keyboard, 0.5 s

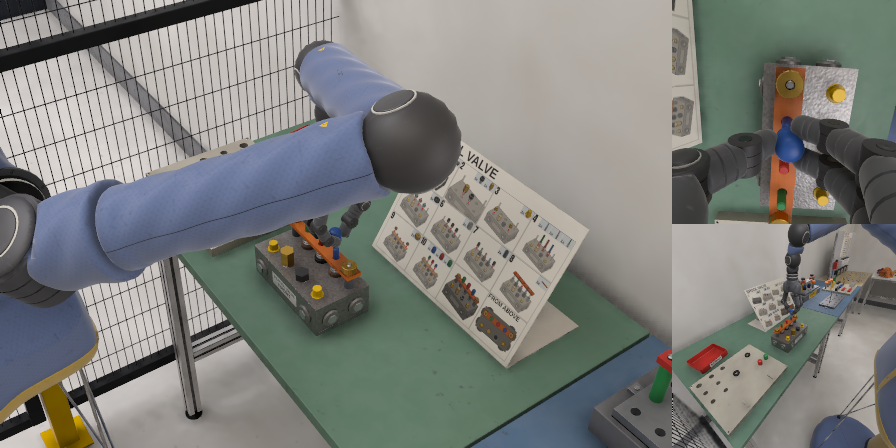R 1 1020 1236, 0 100 1, -83 1 -56, 10, tips 0 -16 175, 15 15 177, -15 18 177. Base. Camera 1174, 0 63 78, 100 0 0

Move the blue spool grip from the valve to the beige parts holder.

> r9 x10
